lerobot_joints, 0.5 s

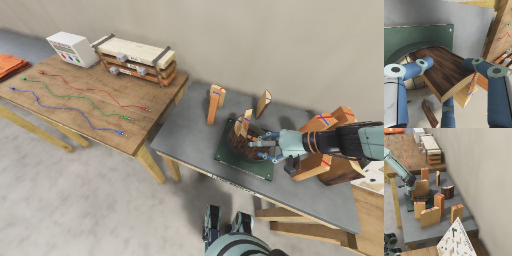R joints 22 -1 132 54 59 -111, 329 34 951, 18 62 -76, 58 56 59, 42, tips 0 -37 146, 29 20 146, -13 7 149. Torso joints 180. Base. Camera 47 226 1417, 54 12 -83, 22 -97 0
{"j1.pos": 22.4, "j2.pos": -0.9, "j3.pos": 132.2, "j4.pos": 54.5, "j5.pos": 58.6, "j6.pos": -110.7, "grip.pos": 30, "thumb_x.pos": 0.0, "thumb_y.pos": -37.0, "thumb_z.pos": 146.1, "index_x.pos": 29.4, "index_y.pos": 20.0, "index_z.pos": 146.3, "middle_x.pos": -12.7, "middle_y.pos": 7.5, "middle_z.pos": 149.1, "t1.pos": 180.3, "forward.pos": 0.0, "left.pos": 0.0, "turn_left.pos": 0.0}

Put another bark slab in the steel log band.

{"j1.pos": 22.1, "j2.pos": 2.3, "j3.pos": 132.8, "j4.pos": 55.9, "j5.pos": 57.4, "j6.pos": -112.8, "grip.pos": 19, "thumb_x.pos": 0.0, "thumb_y.pos": -34.0, "thumb_z.pos": 145.5, "index_x.pos": 23.8, "index_y.pos": 22.0, "index_z.pos": 145.4, "middle_x.pos": -1.7, "middle_y.pos": 1.0, "middle_z.pos": 143.8, "t1.pos": 180.3, "forward.pos": 0.0, "left.pos": 0.0, "turn_left.pos": 0.0}
